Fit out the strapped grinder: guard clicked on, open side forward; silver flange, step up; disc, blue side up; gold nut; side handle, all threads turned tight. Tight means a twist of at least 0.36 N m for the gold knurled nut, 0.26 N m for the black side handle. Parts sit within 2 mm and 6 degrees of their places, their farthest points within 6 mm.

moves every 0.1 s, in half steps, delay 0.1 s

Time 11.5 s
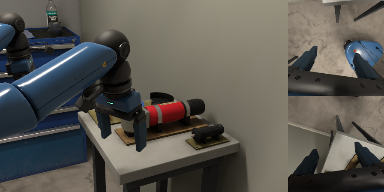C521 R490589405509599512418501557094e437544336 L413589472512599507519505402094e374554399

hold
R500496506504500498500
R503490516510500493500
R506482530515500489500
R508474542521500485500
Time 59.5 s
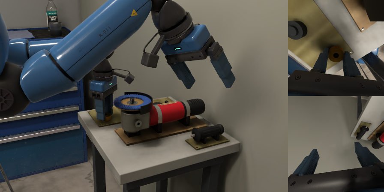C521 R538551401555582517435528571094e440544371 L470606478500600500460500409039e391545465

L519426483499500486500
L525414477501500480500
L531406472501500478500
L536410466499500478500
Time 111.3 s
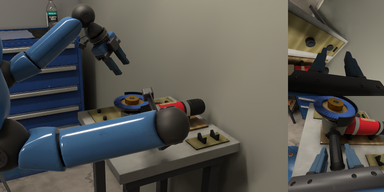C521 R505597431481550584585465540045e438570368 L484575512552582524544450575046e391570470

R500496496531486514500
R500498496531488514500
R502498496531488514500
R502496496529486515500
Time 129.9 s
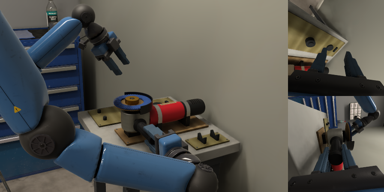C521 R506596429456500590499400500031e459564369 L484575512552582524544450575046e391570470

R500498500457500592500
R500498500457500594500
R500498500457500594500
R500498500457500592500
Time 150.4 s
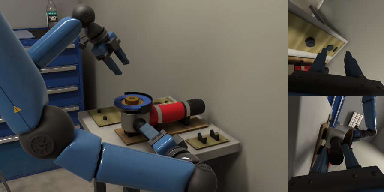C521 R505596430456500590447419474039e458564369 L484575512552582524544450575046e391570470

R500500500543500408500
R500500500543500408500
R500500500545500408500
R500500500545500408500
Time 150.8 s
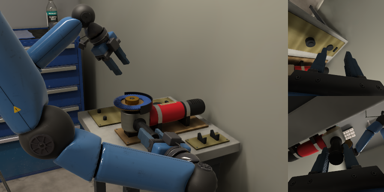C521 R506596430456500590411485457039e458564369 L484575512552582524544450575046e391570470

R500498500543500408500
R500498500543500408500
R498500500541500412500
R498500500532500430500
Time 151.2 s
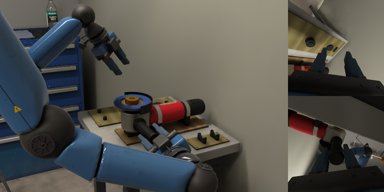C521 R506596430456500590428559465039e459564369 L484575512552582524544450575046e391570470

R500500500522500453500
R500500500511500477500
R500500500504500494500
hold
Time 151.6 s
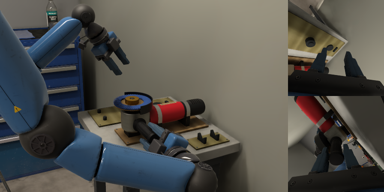C521 R505596430456500590456587478039e458564369 L484575512552582524544450575046e391570470

R500498500500500500461
hold
hold
hold
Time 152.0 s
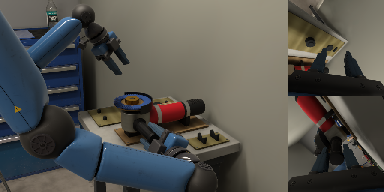C521 R506596430456500590456587479039e459564369 L484575512552582524544450575046e391570470

hold
hold
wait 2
R500498500489500523500
R500498500477500549500
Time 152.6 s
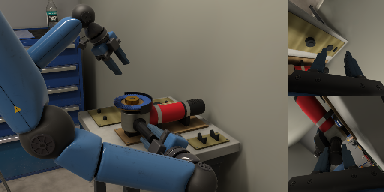C521 R505596430456500590456587478031e458564369 L484575512552582524544450575046e391570470

R500498500468500570500
R500498500460500584500
R500498500457500590500
R500498500457500592500
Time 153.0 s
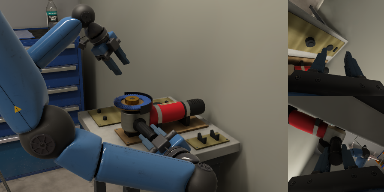C521 R505596430456500590421548462031e458564369 L484575512552582524544450575046e391570470

R500498500457500592500
R500498500455500592500
R500498500455500592500
R500498500457500592500
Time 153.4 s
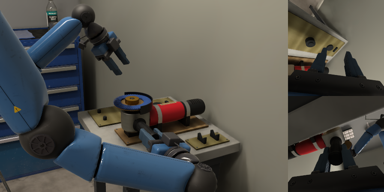C521 R505596430456500590414472458031e458564369 L484575512552582524544450575046e391570470

R500498500457500592500
R502498500455500592500
R502498500457500592500
R502498500457500592500
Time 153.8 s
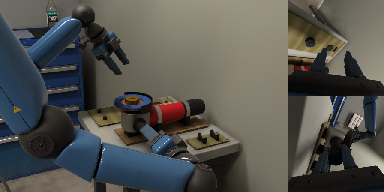C521 R505596430456500590457412479031e458564369 L484575512552582524544450575046e391570470

R500498500457500592500
R500498498457500592500
R500498498457498592500
R500498498457498592500
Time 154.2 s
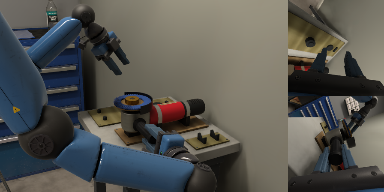C521 R505596430457500590525404512031e458564369 L484575512552582524544450575046e391570470

R500498498457500592500
R500498498457500594500
R500498498457498594500
R500498498459498590500
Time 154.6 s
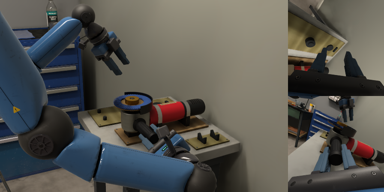C521 R505596430457500590579451538031e458564369 L484575512552582524544450575046e391570470

R500500500511502475500
hold
hold
hold
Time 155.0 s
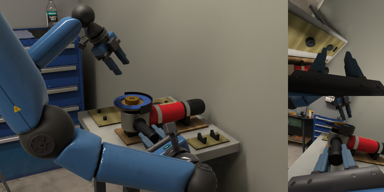C521 R505596430456500590581456540031e458564369 L484575512552582524544450574046e391570470

hold
R502500500493502514500
R502500500485502529500
R502502500484502533500
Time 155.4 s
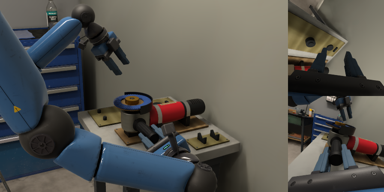C521 R505596430456500590582459540031e458564369 L484575512552582524544450575046e391570470

R502502500484502533500
R502502500484502535500
R502502500484502533500
R500502500489502523500
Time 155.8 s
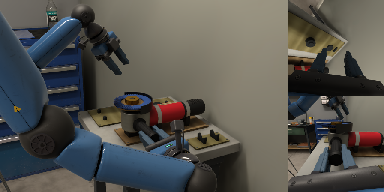C521 R505596430456500590589484543031e459564369 L484575512552582524544450575046e391570470

hold
hold
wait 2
R500500500493500512525
hold
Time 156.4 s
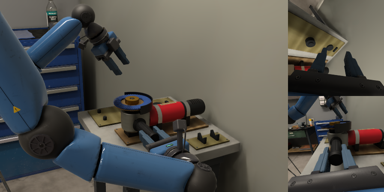C521 R505596430456500590590489543031e458564369 L484575512552582524544450575046e391570470

hold
hold
hold
hold
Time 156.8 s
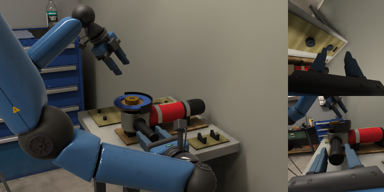C521 R505596430456500590590493543052e458564369 L484575512552582524544450575046e391570470

hold
hold
R507500488500504500500
R515498473500508500500
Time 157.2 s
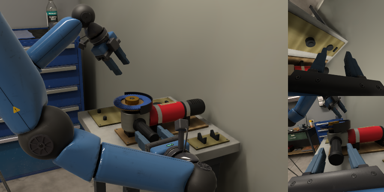C521 R506596429457500590590496543056e458564369 L484575512552582524544450575046e391570470

R524484457500514500500
R529466448500518500500
R522438463500520500500
R511416485502520500500
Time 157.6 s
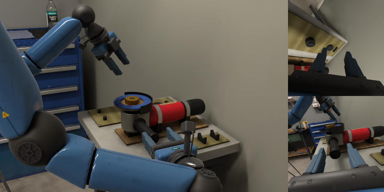C521 R511591420468501595595496532056e455565365 L484575512552582524544450575046e391570470

R504416498502518500500
R502428502502514500500
R502448500502510500500
R504468500500506500500
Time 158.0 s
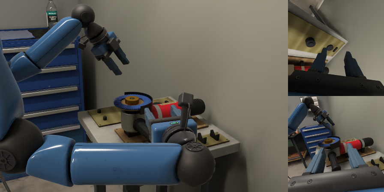C521 R512574419480500598598495520056e445568364 L484575512552582524544450575046e391570470

R502484500
hold
R500500500502500500500
hold
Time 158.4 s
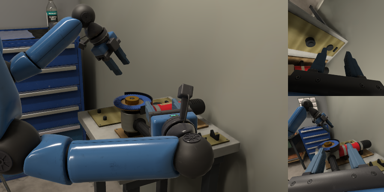C521 R513571419481501598598495519056e444569364 L484575512552582524544450574046e391570470

hold
hold
hold
hold
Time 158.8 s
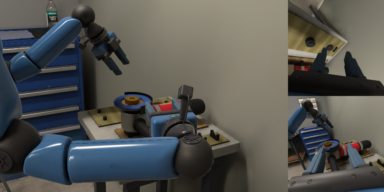C521 R513571419481500598598495519056e444569364 L484575512552582524544450575046e391570470

hold
hold
hold
hold
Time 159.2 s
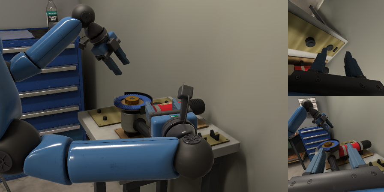C521 R513571419481500598598495519056e444569364 L484575512552582524544450575046e391570470

done
